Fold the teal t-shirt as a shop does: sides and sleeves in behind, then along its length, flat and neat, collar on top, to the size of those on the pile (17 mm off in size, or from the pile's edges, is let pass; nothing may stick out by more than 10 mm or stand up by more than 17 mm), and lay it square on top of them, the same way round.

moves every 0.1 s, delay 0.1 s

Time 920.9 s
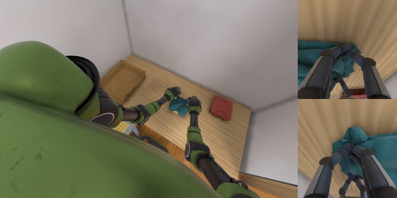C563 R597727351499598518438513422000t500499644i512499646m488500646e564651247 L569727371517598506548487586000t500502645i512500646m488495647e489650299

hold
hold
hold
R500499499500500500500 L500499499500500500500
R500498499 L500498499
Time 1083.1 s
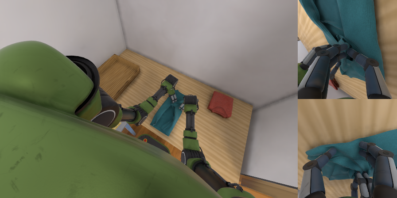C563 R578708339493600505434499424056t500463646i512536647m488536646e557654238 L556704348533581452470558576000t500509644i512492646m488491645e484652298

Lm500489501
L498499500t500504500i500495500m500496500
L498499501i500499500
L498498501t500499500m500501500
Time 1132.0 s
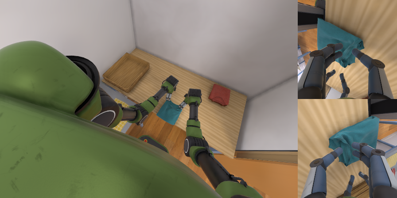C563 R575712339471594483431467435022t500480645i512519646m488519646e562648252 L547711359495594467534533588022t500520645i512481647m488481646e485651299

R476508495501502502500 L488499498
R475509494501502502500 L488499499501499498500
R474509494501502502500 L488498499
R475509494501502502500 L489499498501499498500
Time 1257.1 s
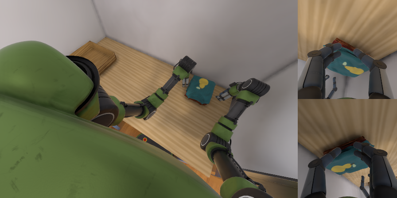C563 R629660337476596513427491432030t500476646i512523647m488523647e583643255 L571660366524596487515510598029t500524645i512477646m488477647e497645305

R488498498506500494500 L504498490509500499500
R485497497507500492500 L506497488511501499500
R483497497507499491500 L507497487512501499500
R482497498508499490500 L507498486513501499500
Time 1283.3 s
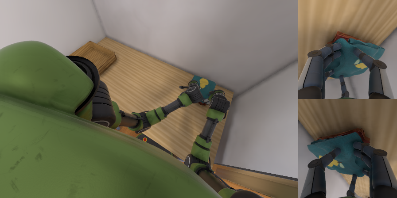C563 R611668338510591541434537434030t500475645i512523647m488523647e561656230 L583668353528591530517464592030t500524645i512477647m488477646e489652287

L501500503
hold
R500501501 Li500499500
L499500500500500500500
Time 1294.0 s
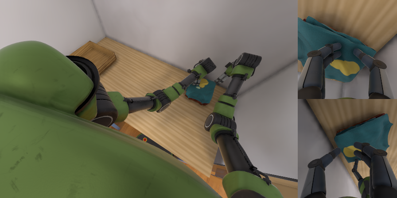C563 R629648364488599507430496428031t500475645i512524647m488523647e586626276 L595667374509599496521502598030t500524645i512477647m488477646e516630312

L499491500
L499487499
L499482499
L499480500
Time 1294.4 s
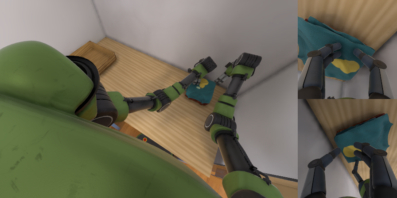C563 R629648364488599507430496428031t500475645i512524647m488523647e586626276 L595665374509599496521502598030t500524645i512477647m488477646e516630312

L500480503
L500481506499501499500
L500482508
L499482510499501499500
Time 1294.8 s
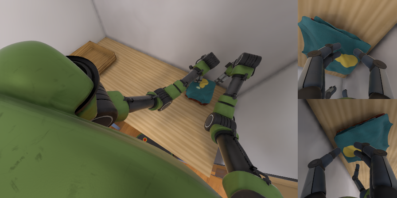C563 R629648364488599507430496428031t500475645i512524647m488523647e586626276 L595658376510599495521503598030t500524645i512477647m488477646e518627314

L500482510499501499500
L500482509
L500482508500500498500
L500484508500500498500
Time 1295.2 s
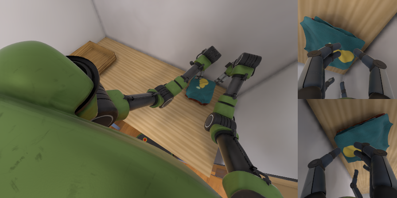C563 R629648364488599507430496428031t500475645i512524647m488523647e586626276 L596653379511599494522503597030t500524645i512477647m488477646e519624317

L499488506
L499492504
L499496501
hold
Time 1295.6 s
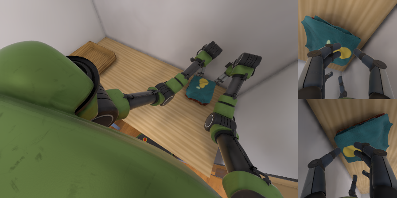C563 R629648364488599507430496428031t500475645i512524647m488523647e586626276 L596648381513599494522503597030t500524645i512477647m488477646e520623318

hold
hold
hold
R499500500 L497501500499500499500
R498502500 L494504502498500498500
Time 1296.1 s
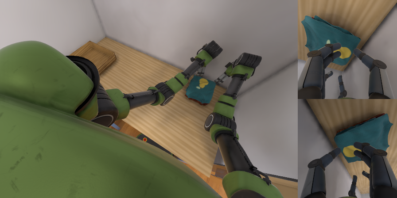C563 R629648364488599507430496428031t500475645i512524647m488523647e586626276 L596648381513599494522503597030t500524645i512477647m488477646e520622319

R497504501499500499500 L490507503497499496500
R496507501 L486511505496498495500
R496508501499500499500 L483514506496497493500
R496509501 L481516507495497493500
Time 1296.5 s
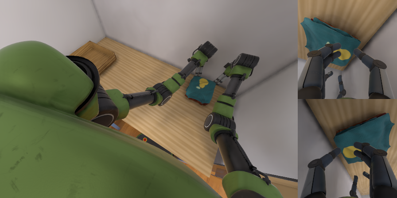C563 R628650364488599506430496428031t500475645i512524647m488523647e585626276 L593651383517598491521506598030t500524645i512477647m488477646e517625319

R496510502500500499500 L481516507495497492500
R496510502499500498500 L480517508495497492500
R496511502 L481517507495497492500
R496510501 L483519506495497493500
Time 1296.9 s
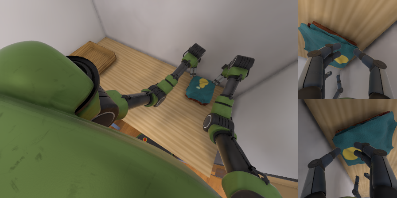C563 R627654365490599505430496428031t500475645i512524647m488523647e584626276 L587657386527595485518510598030t500524645i512477647m488477646e510630320

R497510501500499499500 L486519505496498494500
R498510500 L491521503
R499510499 L495523501
R500510499 L498524499
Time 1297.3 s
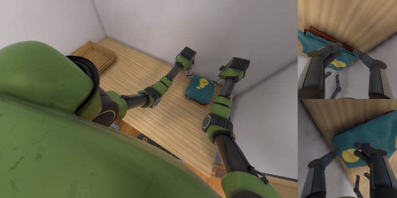C563 R626658366491599504431497428031t500475645i512524647m488523647e583627276 L583664387533593482517513598030t500524645i512477647m488477646e504634320

R500510499 L499524499
R500513499 L499520499
R499515499 L499514499
R499516499
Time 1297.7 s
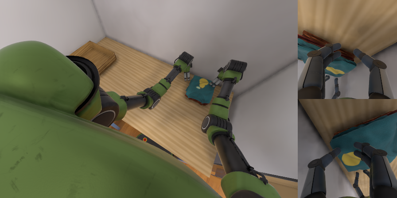C563 R626662366491599504431497428031t500475645i512524647m488523647e583628275 L582672387533593482517513598030t500524645i512477647m488477646e503635318

R499515499 L500502499
R499511499
R500507499
Rt500501500 L501499498
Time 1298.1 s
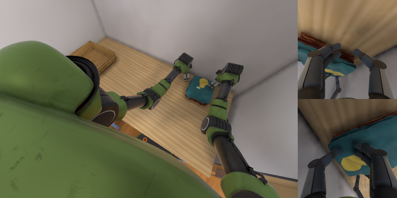C563 R626667366491599505431497428031t500475645i512524647m488523647e582629274 L583673387533593482517513598030t500524645i512477647m488477646e503636318

R499501498 L503499497
Ri500499499 L506499496
L508499495
R499500498 L509499494
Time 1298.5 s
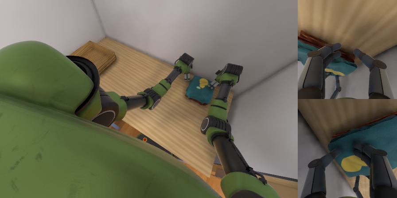C563 R626668366491599505431497428030t500476645i512523647m488523647e582630274 L584673387533593482517513598030t500524645i512477647m488477646e503636318

R498500498 L509499494
L508499495
R499500498 L506499496
L503499497
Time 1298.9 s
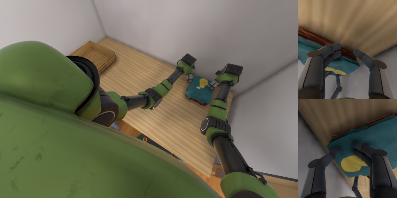C563 R626668365491599505431497428030t500476645i512522646m488523647e582630274 L587673385533593482517513598030t500524645i512477647m488477646e505635318

hold
R499499499i500501501 L499499499
R499497499 L497500500
R499492499 L494500502
R499487499 L490499504
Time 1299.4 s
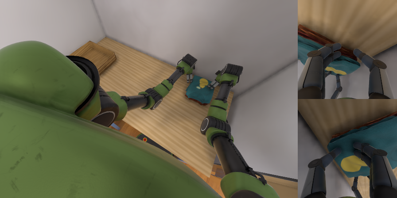C563 R626668365491599505431497428030t500476645i512523647m488523647e582630273 L588673385533593482517513598030t500524645i512477647m488477646e505635318

R498484500 L487499505
R497483501 L485499504
R492487503 L487499500
R487492505 L491499496
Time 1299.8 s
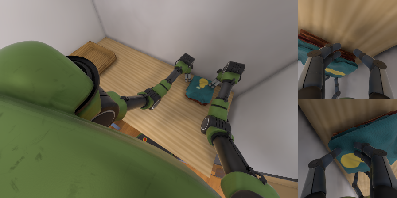C563 R626663365491599505431497428030t500476645i512523647m488523647e582629274 L584674386533593482517513598030t500524645i512477647m488477646e503636318

R482496506 L494499492
R480498507 L494500491
R481499507 L494499490
R482502506 L495499491
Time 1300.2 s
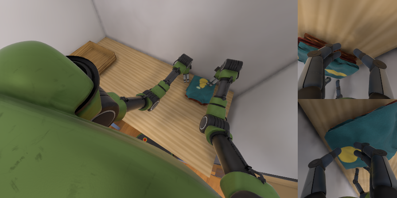C563 R621661368491599505431497428030t500476645i512523647m488523647e580629276 L581673385533593482517513598030t500524645i512477647m488477646e501638316

R486506505 L495499491
R492512502 L495499491
R497515500 L496499491
R499515499 L496499492
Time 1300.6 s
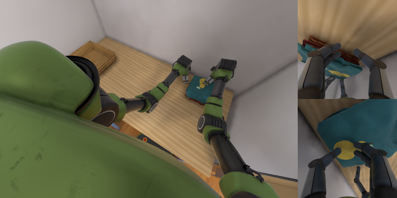C563 R616663370491599504431497428030t500476645i512523647m488523647e578629276 L579673382533593482517513598030t500524645i512477647m488477646e500640314

R499511499 L497500494
R499506499
L501499497
L503499497
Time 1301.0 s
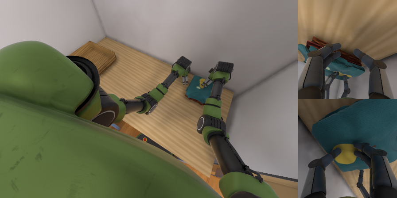C563 R616668370491599504431497428030t500476645i512523647m488523647e578630276 L578674380533593482517513598030t500524645i512477647m488477646e498641312

R500500498 L506499496
Ri500500499 L507499495
R500500497 L508499494
L509499494
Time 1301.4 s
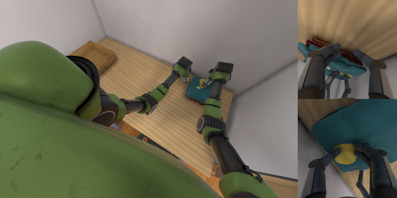C563 R616668370491599505431497428030t500476645i512523647m488523647e578630275 L580673379533593482517513598030t500524645i512477647m488477646e499641312

L508499495
R499499498 L506499496
Ri500500501
hold
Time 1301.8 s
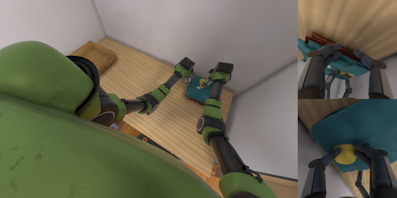C563 R616668369491599505431497428029t500476645i512523646m488523647e578631275 L583673377533593482517513598030t500524645i512477647m488477646e501640312

hold
R500500499
hold
Ri500501500
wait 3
R499498498 L499499499500499500500
R500497498i500501500 L498499500
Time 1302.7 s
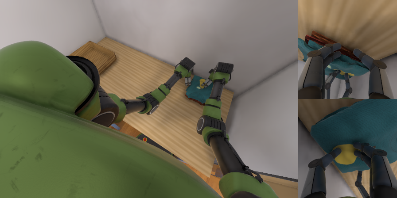C563 R616668369491599505431497428029t500476645i512523647m488523647e578631275 L583673377533593482517513598030t500524645i512477647m488477646e501640312

R500493498 L495499501
R500489499 L491499503500499500500
R499484499 L488500505
R498483499 L486500505
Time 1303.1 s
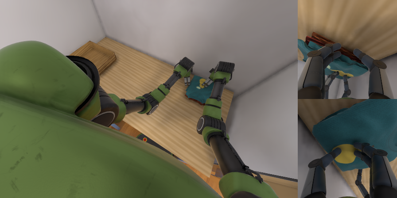C563 R616665369491599505431497428030t500476645i512523647m488523647e578630275 L581673378533593482515513598030t500524645i512477647m488477646e500641312

R494486499 L487499501
R489491499 L489499497
R484495498 L491499493
R482497498 L493500491
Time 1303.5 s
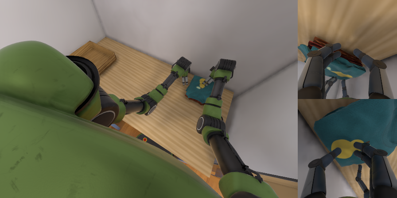C563 R613662369491599505431497428030t500476645i512523647m488523647e577630276 L577673378533593482515513598030t500524645i512477647m488477646e498642311

R482500498 L494499490
R484502498 L494499489
R489508498 L494499489
R494512498 L494500490
